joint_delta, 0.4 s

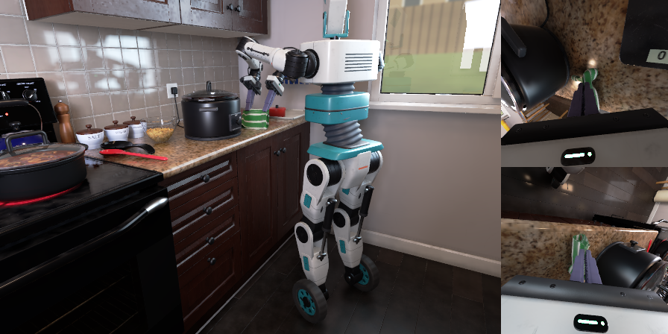R joints 70 7 -68 93 84 -78 56, 379 157 1005, -14 54 -83, -36 75 56, 4. L joints 107 10 -123 65 114 -105 -107, 476 203 1005, -34 45 -83, 36 -75 -56, 3. Torso joints 402. Base. Camera -963 1103 1226, 81 -51 -31, -54 -84 -3

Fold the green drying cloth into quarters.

R463540518508520521456498 L462434490412489466483498 B500500500
